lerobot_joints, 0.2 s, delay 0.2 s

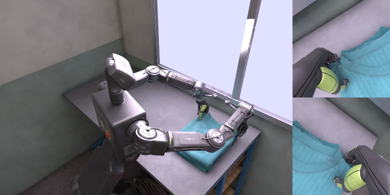R joints 72 23 -60 45 69 -84 6, 608 -218 65, -49 1 -87, 85 23 -47, 24, tips 15 27 124, 21 67 125, 4 66 125, -13 67 122, -28 69 109. L joints 88 8 -101 62 86 -70 76, 557 -19 68, -41 -27 -87, -84 -24 48, 24, tips 15 -27 125, 21 -67 125, 4 -66 125, -12 -67 122, -27 -69 109. Torso joints 380. Base. Camera -224 -801 1061, 36 72 -60, 87 -50 -7
{"right_j1.pos": 72.4, "right_j2.pos": 22.7, "right_j3.pos": -60.4, "right_j4.pos": 44.6, "right_j5.pos": 68.8, "right_j6.pos": -84.1, "right_j7.pos": 5.6, "right_grip.pos": 25, "right_thumb_x.pos": 14.9, "right_thumb_y.pos": 27.1, "right_thumb_z.pos": 123.8, "right_index_x.pos": 20.7, "right_index_y.pos": 66.8, "right_index_z.pos": 125.2, "right_middle_x.pos": 3.9, "right_middle_y.pos": 66.3, "right_middle_z.pos": 124.9, "right_ring_x.pos": -12.7, "right_ring_y.pos": 66.8, "right_ring_z.pos": 121.9, "right_little_x.pos": -27.9, "right_little_y.pos": 69.3, "right_little_z.pos": 109.2, "left_j1.pos": 87.7, "left_j2.pos": 8.1, "left_j3.pos": -100.5, "left_j4.pos": 62.5, "left_j5.pos": 86.5, "left_j6.pos": -70.2, "left_j7.pos": 76.5, "left_grip.pos": 25, "left_thumb_x.pos": 14.9, "left_thumb_y.pos": -27.1, "left_thumb_z.pos": 124.5, "left_index_x.pos": 21.3, "left_index_y.pos": -66.6, "left_index_z.pos": 124.9, "left_middle_x.pos": 3.8, "left_middle_y.pos": -66.3, "left_middle_z.pos": 124.9, "left_ring_x.pos": -12.5, "left_ring_y.pos": -66.7, "left_ring_z.pos": 121.7, "left_little_x.pos": -27.4, "left_little_y.pos": -68.9, "left_little_z.pos": 109.0, "t1.pos": 379.8, "forward.pos": 0.0, "left.pos": 0.0, "turn_left.pos": 0.0}

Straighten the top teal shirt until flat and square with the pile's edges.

{"right_j1.pos": 72.7, "right_j2.pos": 22.2, "right_j3.pos": -60.0, "right_j4.pos": 43.9, "right_j5.pos": 68.2, "right_j6.pos": -82.0, "right_j7.pos": 5.1, "right_grip.pos": 44, "right_thumb_x.pos": 14.8, "right_thumb_y.pos": 16.7, "right_thumb_z.pos": 123.8, "right_index_x.pos": 20.7, "right_index_y.pos": 77.4, "right_index_z.pos": 125.2, "right_middle_x.pos": 3.9, "right_middle_y.pos": 77.1, "right_middle_z.pos": 124.9, "right_ring_x.pos": -12.7, "right_ring_y.pos": 78.0, "right_ring_z.pos": 121.9, "right_little_x.pos": -27.9, "right_little_y.pos": 79.8, "right_little_z.pos": 109.2, "left_j1.pos": 88.3, "left_j2.pos": 7.8, "left_j3.pos": -100.9, "left_j4.pos": 61.9, "left_j5.pos": 84.8, "left_j6.pos": -69.6, "left_j7.pos": 76.6, "left_grip.pos": 43, "left_thumb_x.pos": 14.8, "left_thumb_y.pos": -16.2, "left_thumb_z.pos": 124.6, "left_index_x.pos": 21.3, "left_index_y.pos": -76.9, "left_index_z.pos": 125.7, "left_middle_x.pos": 3.8, "left_middle_y.pos": -77.5, "left_middle_z.pos": 125.6, "left_ring_x.pos": -12.5, "left_ring_y.pos": -77.3, "left_ring_z.pos": 121.7, "left_little_x.pos": -27.5, "left_little_y.pos": -79.6, "left_little_z.pos": 109.1, "t1.pos": 379.8, "forward.pos": 0.0, "left.pos": 0.0, "turn_left.pos": 0.0}
